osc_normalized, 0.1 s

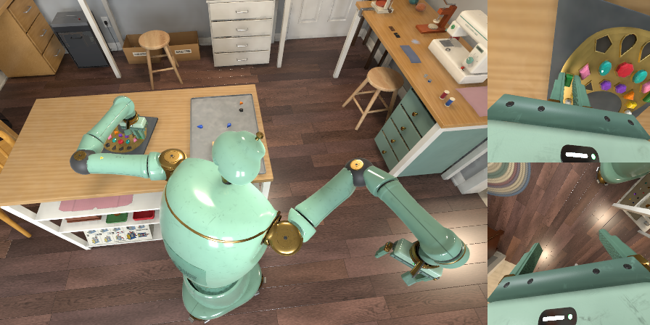R 258 -565 193, 0 0 -100, 0 100 0, 110. L 228 598 33, 2 1 -100, -46 89 0, 16. Base. Camera -139 -261 1009, 45 30 -84, 56 -83 0

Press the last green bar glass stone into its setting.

[0.000, 0.000, 0.000, 0.000, 0.000, 0.000, -1.00, -0.001, 0.001, 0.019, 0.000, 0.000, 0.000, 0.53, 0.000, 0.000, 0.000]
